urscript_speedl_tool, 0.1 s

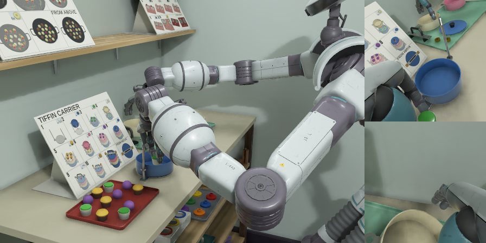R -211 564 1863, 0 100 0, -61 0 79, 119, tips 21 -37 138, 30 152 138, 6 152 139. L -83 511 1263, 19 98 2, 49 -8 -87, 13, tips 22 -35 153, 23 -81 154, 9 -56 78. Base. Camera 635, 0 29 96, 100 -1 0

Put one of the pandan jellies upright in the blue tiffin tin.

speedl(in_tool([0.000, 0.000, 0.000, 0.00, 0.00, 0.00]), a=5) # right
rq_move(0) # right
set_thumb([0.000, 0.000, 0.000]) # right
set_index([0.000, 0.000, 0.000]) # right
set_middle([0.000, 0.000, 0.000]) # right
speedl(in_tool([0.172, -0.166, 0.000, 0.00, 0.00, 0.00]), a=5) # left
rq_move(254) # left
set_thumb([0.000, 0.000, 0.000]) # left
set_index([0.000, 0.000, 0.000]) # left
set_middle([0.000, 0.000, 0.000]) # left
set_base([0.000, 0.000, 0.00])
